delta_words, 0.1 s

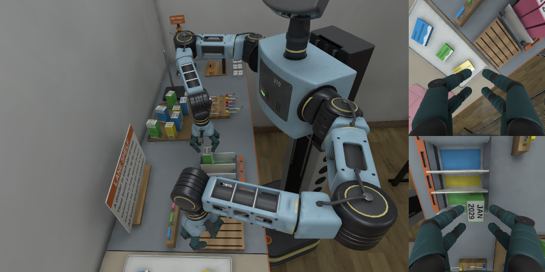R -79 716 671, 0 100 -1, -100 0 7, 41, tips 19 -29 131, 19 29 131, -19 29 131, -19 -28 131. L -77 639 277, 0 100 0, 75 0 66, 17, tips 19 16 131, 19 -16 131, -19 -17 131, -19 16 131. Base. Camera 1656, -8 70 71, 99 12 0

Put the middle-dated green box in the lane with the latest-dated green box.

R left 17 up 20 away 40 cw 2 open 1i500500500m500499500r500500500 L right 0 tipaway 0 open 1t500500500i500500500m500501500r500499500 B500500500
